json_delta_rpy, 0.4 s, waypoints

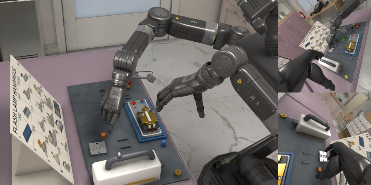R 664 -64 93, 13 -3 -99, 55 84 5, 55, tips 15 -1 124, 15 94 125, 6 43 74, -10 41 66, -21 39 59. L 521 148 291, 0 0 -100, -77 64 0, 96, tips 15 12 123, 21 -106 124, 4 -106 125, -13 -107 122, -28 -104 102. Camera 922 867 950, -28 -75 -60, -94 33 3

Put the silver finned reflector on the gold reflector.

{"right": {"position": {"x": 62.0, "y": 26.1, "z": -25.0}, "rotation": {"roll": -4.7, "pitch": -2.4, "yaw": 25.6}, "grip": 0.58, "thumb": {"thumb_x": 0.1, "thumb_y": 0.1, "thumb_z": 0.0}, "index": {"index_x": 0.0, "index_y": 0.2, "index_z": 0.0}, "middle": {"middle_x": 0.0, "middle_y": 0.0, "middle_z": 0.1}, "ring": {"ring_x": 0.0, "ring_y": 0.0, "ring_z": 0.4}, "little": {"little_x": 0.0, "little_y": 0.0, "little_z": 0.6}}, "left": {"position": {"x": 0.4, "y": 0.2, "z": -0.3}}}
